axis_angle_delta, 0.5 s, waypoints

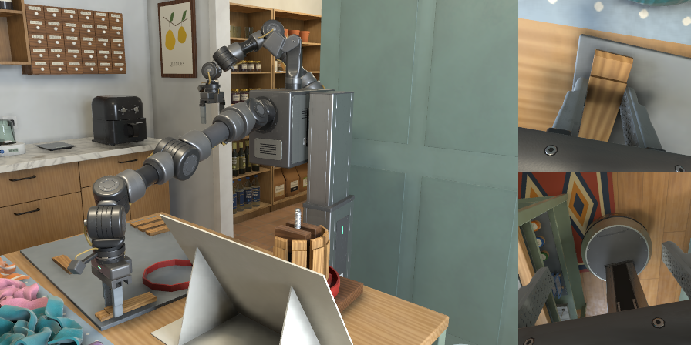R 451 -12 352, 0 0 -100, 0 -100 0, 110. L -11 895 28, 0 1 -100, 97 -23 0, 33. Base. Camera -821 1469 563, 56 -80 -22, -82 -57 0

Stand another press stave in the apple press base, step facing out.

right position: 0.0 0.0 0.2; rotation: 1.00 0.00 0.03 0.1
left position: 0.0 0.0 3.8; rotation: -0.87 0.48 0.13 0.1; gripper: 2.4
base: 0.0 0.0 0.0
